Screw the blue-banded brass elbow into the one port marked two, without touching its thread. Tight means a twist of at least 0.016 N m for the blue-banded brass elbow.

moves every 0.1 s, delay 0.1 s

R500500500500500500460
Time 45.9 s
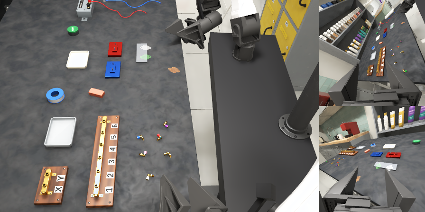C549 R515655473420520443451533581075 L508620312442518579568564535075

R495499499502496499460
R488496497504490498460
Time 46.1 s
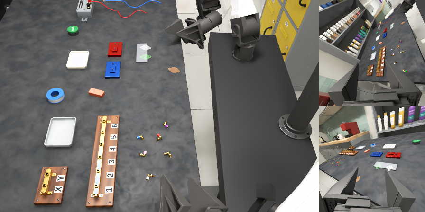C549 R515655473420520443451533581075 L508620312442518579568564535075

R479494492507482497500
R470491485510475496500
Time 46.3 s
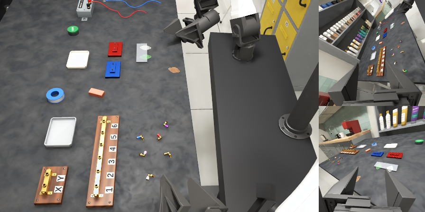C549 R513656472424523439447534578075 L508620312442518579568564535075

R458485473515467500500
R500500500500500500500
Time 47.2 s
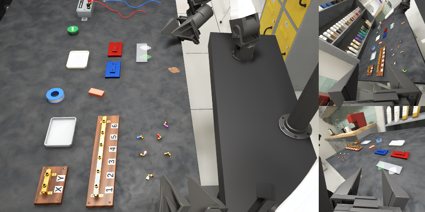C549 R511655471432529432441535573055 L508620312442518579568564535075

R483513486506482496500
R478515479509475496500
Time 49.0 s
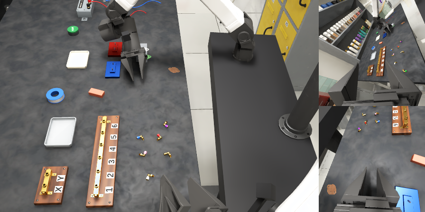C549 R486671426523575438403520488029 L508620312442518579568564535075

R491507461508482509500
R494508459508482508500
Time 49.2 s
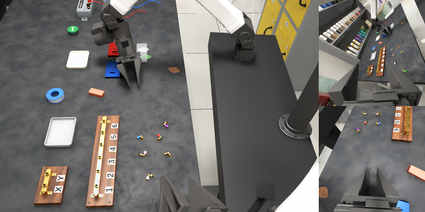C549 R484671420525578443403515479029 L508620312442518579568564535075

R497508457508482507500
R498507458508483506500
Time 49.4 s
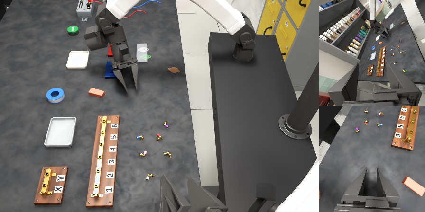C549 R482672413526582449405512470029 L508620312442518579568564535075

R500506459508484506500
R503506459508485506500
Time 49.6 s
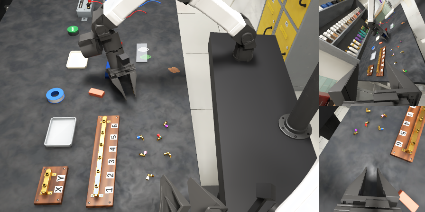C549 R482672406527585455408509461029 L508620312442518579568564535075

R505506459507486506500
R506506459507486506500
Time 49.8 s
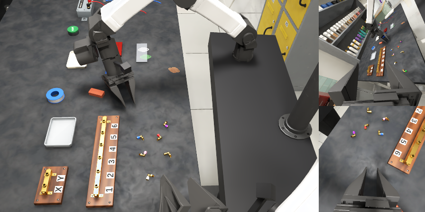C549 R482673399527588461412506453029 L508620312442518579568564535075

R508506459507486506500
R509506460507487507500
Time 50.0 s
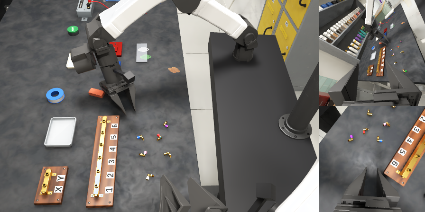C549 R482673392526590466416505446029 L508620312442518579568564535075

R508507461505488507500
R507509464504489508500
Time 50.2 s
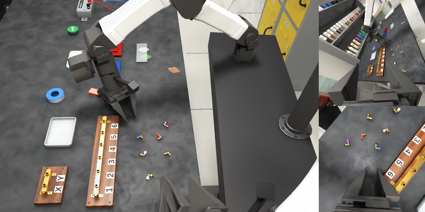C549 R484674385525593472420503440029 L508620312442518579568564535075

R505510469503491507500
R505511475503493505500
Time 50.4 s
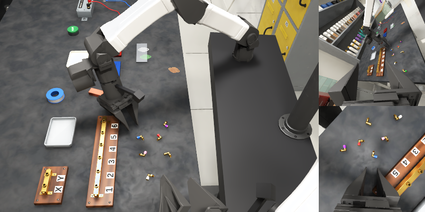C549 R485674379522594475425501434029 L508620312442518579568564535075

R506512484503495502500
R508515490
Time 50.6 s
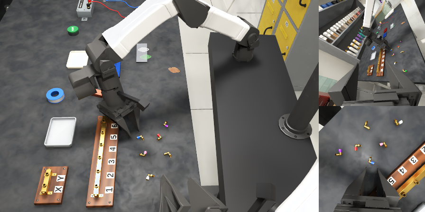C549 R486675375520595478428499431029 L508620312442518579568564535075

R509515494502498499500
hold
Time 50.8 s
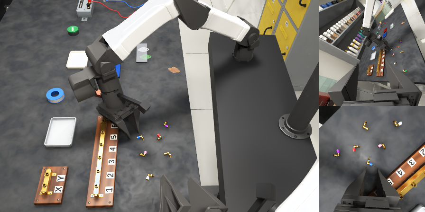C549 R486675373519596478429498430029 L508620312442518579568564535075

hold
R504498498499502498500
R500483500496506498500
R500479498491511496500
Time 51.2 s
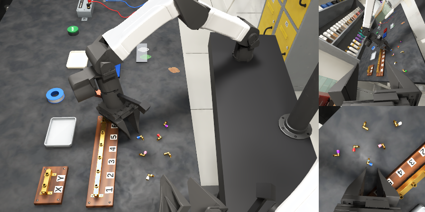C549 R486675374520595477427499432029 L508620312442518579568564535075

R500479494487515496500
R500483494485517495500
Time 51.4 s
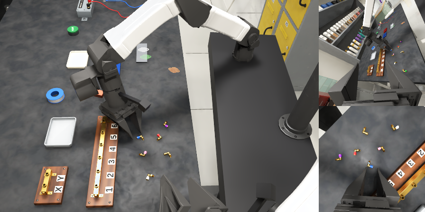C549 R488673373522593470422498437029 L508620312442518579568564535075

R501488496485516495500
R503496498488513495500
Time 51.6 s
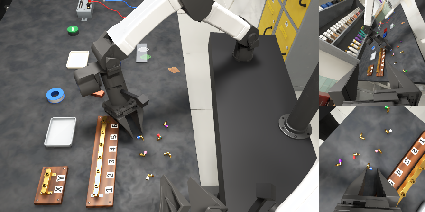C549 R488671372522590463418497443029 L508620312442518579568564535075

R505504499491510495500
R506513500495506495500
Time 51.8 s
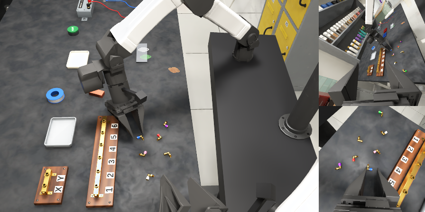C549 R488672372522587456414496450029 L508620312442518579568564535075

R505516502498503496500
R503513502499502497500
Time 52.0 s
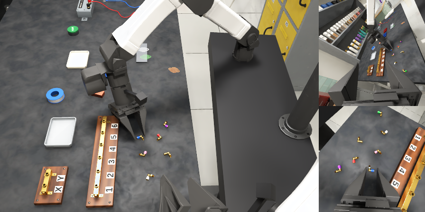C549 R490674372523585453412497452029 L508620312442518579568564535075

hold
hold
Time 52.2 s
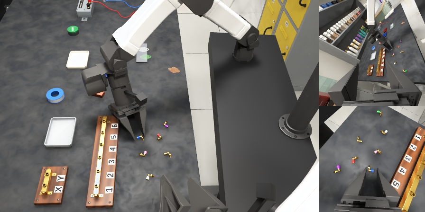C549 R489675372522585452412496452029 L508620312442518579568564535075

hold
R503509503500501497497
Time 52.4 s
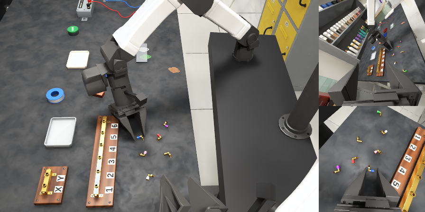C549 R489675372522585452412496453029 L508620312442518579568564535075

hold
R503509502501501497497
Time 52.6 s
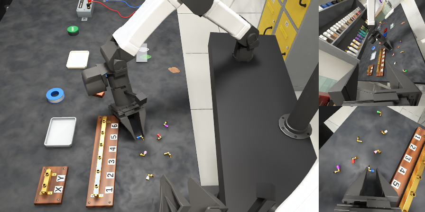C549 R489675372522585452412496453026 L508620312442518579568564535075

hold
R502509503501501497497
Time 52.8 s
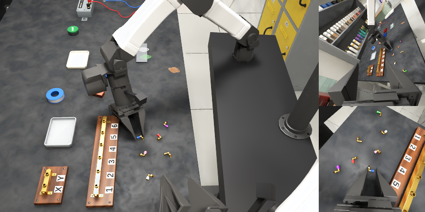C549 R489675371523585452412497453023 L508620312442518579568564535075

R502509503
R502509502501501498497
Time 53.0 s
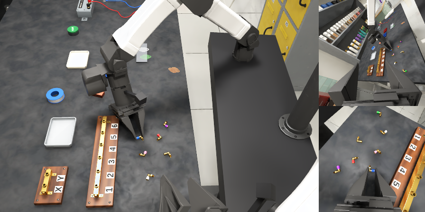C549 R489675372523584451412497453020 L508620312442518579568564535075

hold
R502509503501501498497
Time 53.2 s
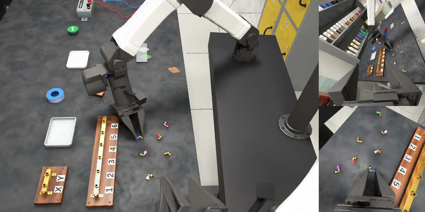C549 R489675371523584451412497453017 L508620312442518579568564535075

hold
hold
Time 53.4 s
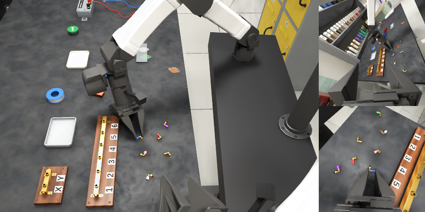C549 R489675372523584451412497453017 L508620312442518579568564535075

hold
R497491500500499502500
R493474498499497506500
R490462495499492512500
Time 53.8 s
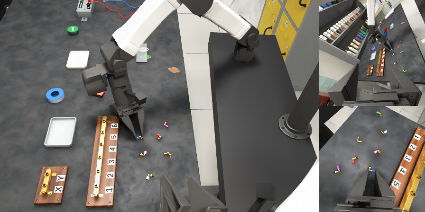C549 R490674371523584452412497452017 L508620312442518579568564535075

R487455490498487519500
R484455484497481528500
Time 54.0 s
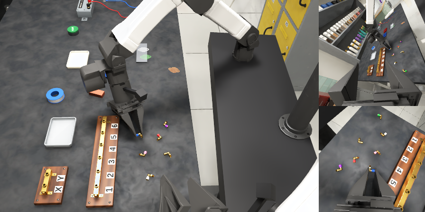C549 R489670371521586453415493449017 L508620312442518579568564535075

R483460480496476533500
R485468479498474534500
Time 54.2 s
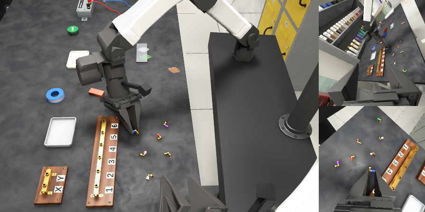C549 R486663369513587453423479440017 L508620312442518579568564535075

R485475479499474534500
R485479479500474534500
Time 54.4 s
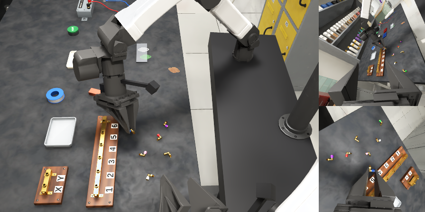C549 R484659366504589454438466429017 L508620312442518579568564535075

R484481479499473534500
R485485480499472533500
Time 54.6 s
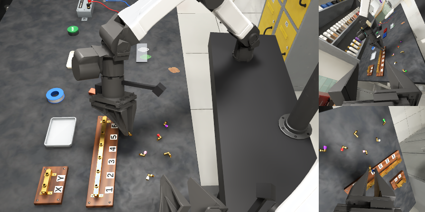C549 R482658363495589454457457421017 L508620312442518579568564535075

R486490480499472532500
R486491480499473533500
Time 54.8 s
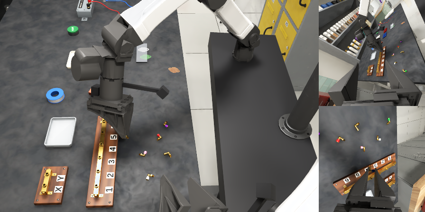C549 R480657360487587453478451415017 L508620312442518579568564535075

R485490478498473533500
R485492479499473533500
